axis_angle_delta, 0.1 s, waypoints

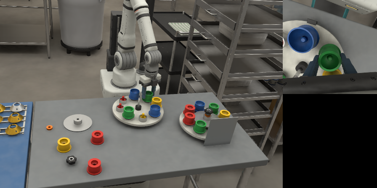R 325 87 71, 0 0 -100, -40 91 0, 51. Base. Camera 1642 -316 912, -82 23 -52, 21 97 10

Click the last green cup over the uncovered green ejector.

position: 0.0 0.0 0.0; rotation: -0.03 0.12 -0.99 0.6; gripper: 9.1
base: 0.0 0.0 0.0
